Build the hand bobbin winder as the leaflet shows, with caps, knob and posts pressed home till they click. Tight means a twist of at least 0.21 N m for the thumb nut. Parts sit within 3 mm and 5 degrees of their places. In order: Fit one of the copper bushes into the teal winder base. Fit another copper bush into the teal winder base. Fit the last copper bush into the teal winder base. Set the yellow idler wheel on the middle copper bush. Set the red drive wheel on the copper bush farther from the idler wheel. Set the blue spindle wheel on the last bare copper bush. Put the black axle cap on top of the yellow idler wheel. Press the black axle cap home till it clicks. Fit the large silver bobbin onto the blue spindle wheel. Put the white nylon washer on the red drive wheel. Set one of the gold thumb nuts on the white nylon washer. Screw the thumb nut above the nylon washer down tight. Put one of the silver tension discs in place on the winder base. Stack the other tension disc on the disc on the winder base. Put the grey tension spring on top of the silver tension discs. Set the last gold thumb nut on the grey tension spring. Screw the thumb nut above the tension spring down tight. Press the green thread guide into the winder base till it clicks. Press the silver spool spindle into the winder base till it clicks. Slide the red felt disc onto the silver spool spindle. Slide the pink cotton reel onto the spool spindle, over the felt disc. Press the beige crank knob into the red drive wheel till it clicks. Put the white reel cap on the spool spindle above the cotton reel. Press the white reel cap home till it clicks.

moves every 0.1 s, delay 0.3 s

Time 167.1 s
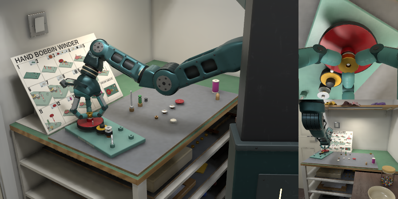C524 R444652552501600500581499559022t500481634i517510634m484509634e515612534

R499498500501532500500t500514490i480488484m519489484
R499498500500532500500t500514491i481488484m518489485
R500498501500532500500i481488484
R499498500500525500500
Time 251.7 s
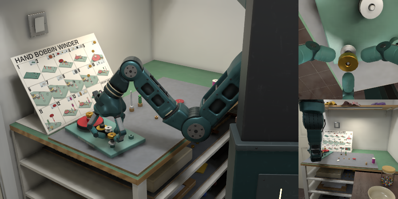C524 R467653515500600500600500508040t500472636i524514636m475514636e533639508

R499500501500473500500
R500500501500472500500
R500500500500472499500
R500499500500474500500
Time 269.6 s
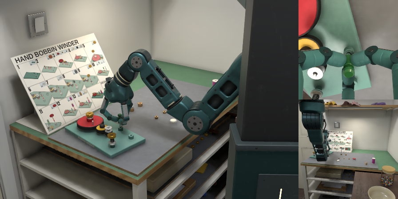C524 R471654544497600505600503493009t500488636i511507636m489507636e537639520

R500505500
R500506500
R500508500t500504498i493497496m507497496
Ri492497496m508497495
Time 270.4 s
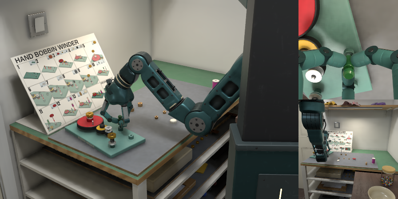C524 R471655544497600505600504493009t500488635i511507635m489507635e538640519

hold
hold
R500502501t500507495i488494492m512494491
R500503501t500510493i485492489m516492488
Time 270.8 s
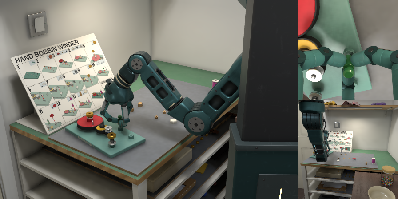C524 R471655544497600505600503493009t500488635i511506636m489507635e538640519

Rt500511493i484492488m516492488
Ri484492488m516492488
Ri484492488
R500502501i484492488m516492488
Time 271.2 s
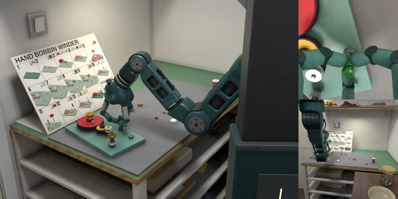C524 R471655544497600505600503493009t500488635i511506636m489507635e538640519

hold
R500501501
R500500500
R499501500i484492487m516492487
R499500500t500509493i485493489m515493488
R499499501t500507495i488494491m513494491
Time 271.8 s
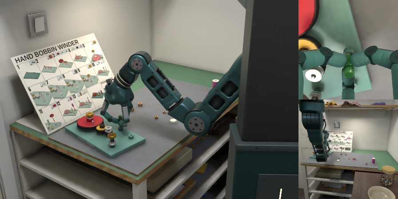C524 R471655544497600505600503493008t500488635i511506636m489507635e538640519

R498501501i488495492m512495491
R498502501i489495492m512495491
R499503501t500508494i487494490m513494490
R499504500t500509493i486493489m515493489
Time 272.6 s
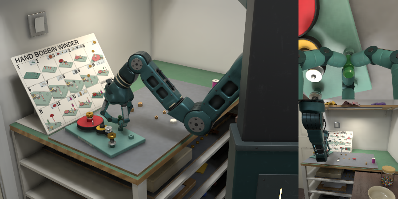C524 R471655544497600505600503493009t500488635i511506636m489507635e538640519

Ri484492488m516492488
R499503501i484492488m516492488
R499502502i484492488m516492488
Ri484493488m516492488
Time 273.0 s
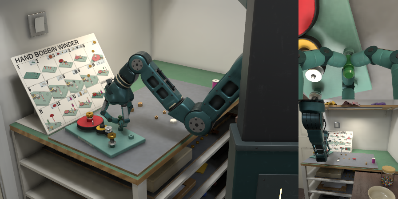C524 R471655544497600505600504493009t500488635i511506636m489507635e538640519

R500501502i484493488m517492488
R501501502i484493488m517492488
R501501502i484493487m517492487
R501500501i484493487m517492487
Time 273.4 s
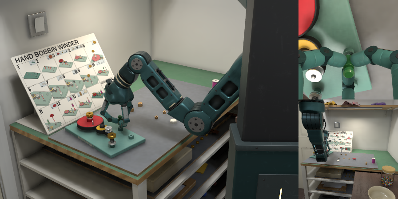C524 R471655544497600505600503493008t500488635i511506636m489507635e538640520

R502500501i484493487m517492487
R502502501i484493487m517492487
R501503501t500508495i487495491m513494491
Ri487495490m514494490
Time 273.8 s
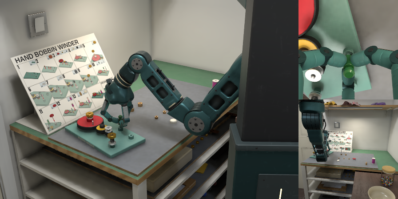C524 R472655544497600505600503493008t500488635i511506636m489507636e538640520

R501504500t500509494i485494489m515493489
R501503500t500511492i484493487m517492487
R501502499i484493488m517492487
R500502499i484493488m517492487
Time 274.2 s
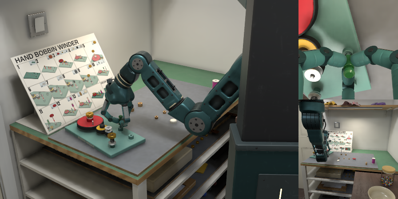C524 R472655544497600505600504493008t500488635i511506636m489507636e538640519

R500501498i484493488m517492487
R500499499t500509494i485494489m515493489
R500500501t500507496i488496492m512495492
R500502501i488496492m512495491
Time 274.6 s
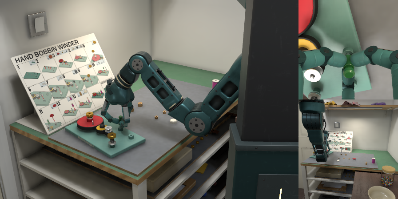C524 R472655543497600505600503493008t500488635i511506636m489507636e538640519

R500504500t500507495i488496492m512495491
R500505500t500508494i487495490m514494490
Rt500507495i488496492m512495491
R500502500i488496492m512495491
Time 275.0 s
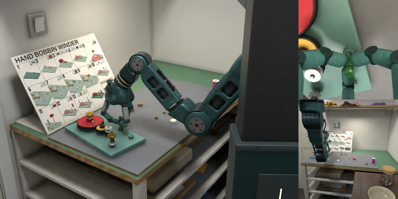C524 R472656543497600505600503493008t500488636i511506636m489507636e538640519

R500503500i488496492m512495491
R500504500i488496492m512495491
R500504500i487495491m513495491
R500505500t500509494i486494490m514494489
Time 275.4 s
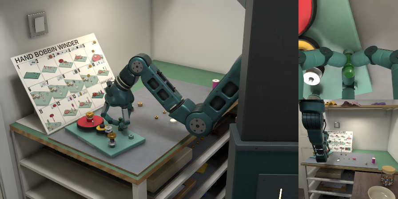C524 R472657543497600505600503493008t500488635i511506636m489507636e539640519

R500506500499500499500t500510493i484494488m516493488
R500505500i484493487m517493487
Ri484493488m517493488
R500504500i484493488m517493488
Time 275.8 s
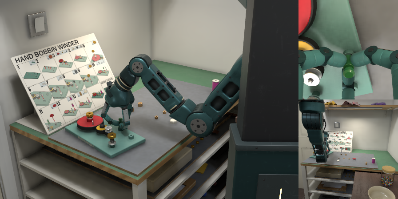C524 R472657543497600505600503493009t500488635i511506636m489507635e539641519

Ri484493488m517493488
Ri484493488m517493487
Ri484493488m517493487
R499500500500500500500i484493488m517493487
Ri484493488m517493488
Ri483493488m517493487
Ri483493487m517493487
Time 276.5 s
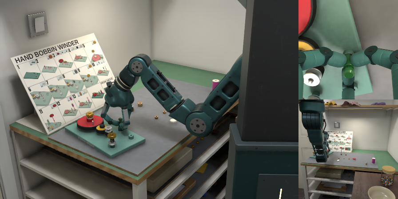C524 R472657543497600505600503493008t500488635i511506636m489507635e539640519

Ri483493487m517493487
Rt500511492i483493486m517492486
Rt500517486i476489477m524488477
Rt500519484i474487474m526487474
R500503501i474487473m526487473
R500505501i474487473m526487473
R500507500i474487473m526487473
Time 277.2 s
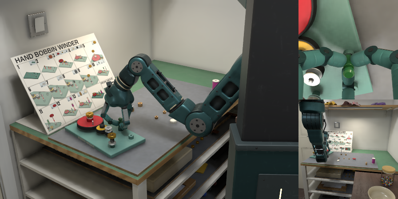C524 R471657543497600505600503493008t500488635i511506636m489507635e539640519

R499509500i474487474m526487474
R499511500i474487474m526487474
R500512500i474487474m526487474
R500515500
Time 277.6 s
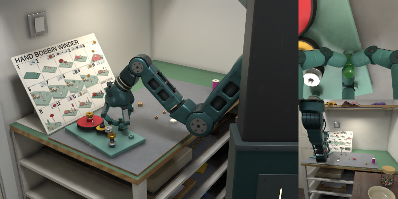C524 R471658543497600505600504493009t500488635i511506635m489507635e539641519

R500517500
R500517500
hold
hold
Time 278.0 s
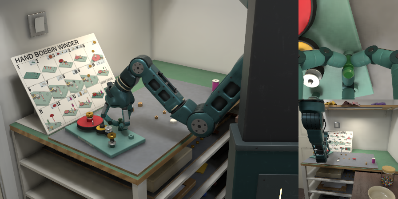C524 R471658543496600505600505493009t500488635i511507635m488507634e539641519

R500513500
R500508500
R500504500
R500501500
R500500500
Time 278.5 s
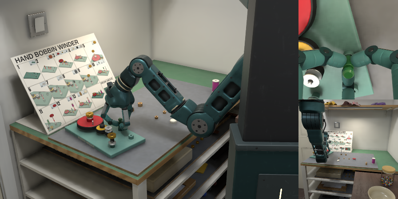C524 R471658543496600505600504493009t500488635i511507635m488507634e539641519

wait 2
Rt500510492i485491488m515492488
Rt500500499i499500500m501500500
Rt500499500i501500500m499500500
Rt500498500i501501500m499501500
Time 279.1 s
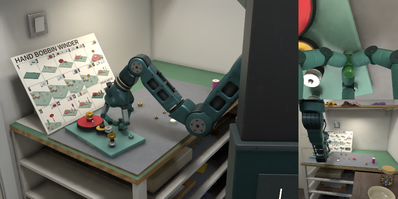C524 R471658543498600505600503493009t500488635i511506636m489507635e539640519

Rt500498500i502501500m498501500
Rt500497500i502501500m498501500
R500500500t500494500i505503500m495503500
Rt500495501m496502501
hold
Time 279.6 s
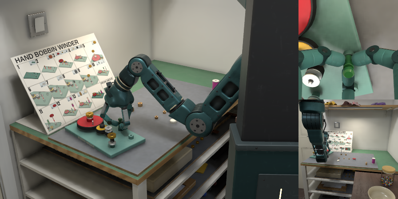C524 R471658543497600505600503493013t500486635i513507636m487507635e539640519

hold
hold
hold
hold
hold
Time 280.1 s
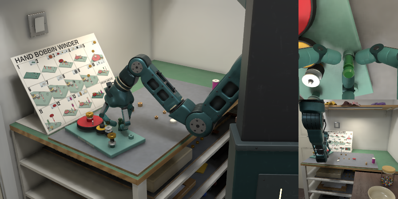C524 R471658543497600505600503493023t500480636i518510636m483510636e539641519

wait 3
R500499500
R500494500
R500484500
R500474502
R500466506
R499469517500501499500
R499480532499502498500
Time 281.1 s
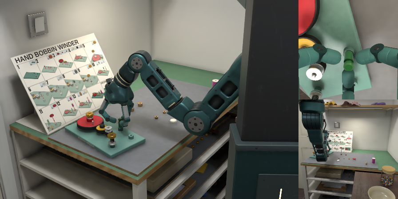C524 R471651544497600505600503493023t500480636i518510636m483510636e536638520

R501489544499502498500
R504494548499502499500
R507496549499502499500
R509496548499503500500
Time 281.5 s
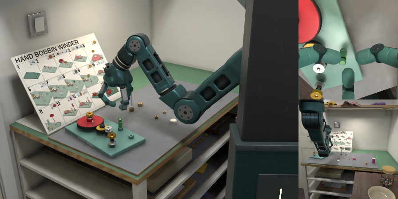C524 R471642553499600504600501491023t500480636i518510636m483510636e530632526

R511495547499503500500
R513495546498503500500
R513500540
R511508529499502501500
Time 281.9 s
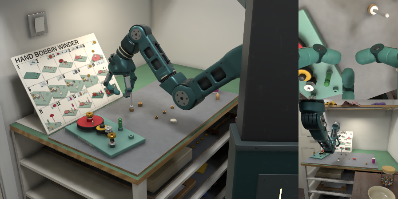C524 R475640577500600502599500487023t500480636i518510636m483510636e531625542

R507510516
hold
R500501500
hold
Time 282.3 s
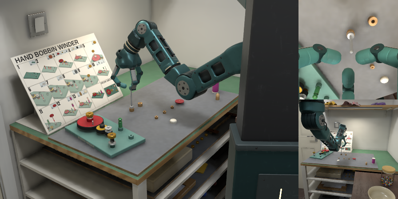C524 R479642590500600499599500484023t500480636i518510636m483510636e534622549

hold
R501508500t500501500
R501516499t500505498i494497497m506497497
R501520499t500502500i499499500m501499500
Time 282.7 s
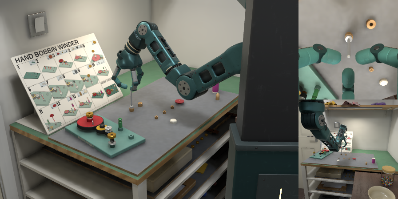C524 R479642590500600500599500484023t500480636i518510636m483510636e535622549

R500519500t500504498i495497497m505497497
R500519500t500508495i490494493m510494493
R500519500t500499501i501500502m499501502
R501520500m496502503
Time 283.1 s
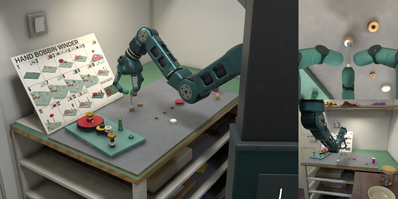C524 R480649590500600500599500484017t500483636i515509635m486508635e536625547

R500518500501500500500
R500513500
R500508500
hold
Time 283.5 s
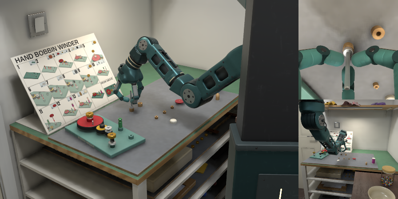C524 R480658590500600500599500484017t500483636i514508636m486508636e539629545

R500501500
hold
hold
Rt500504500i497498500m502499501
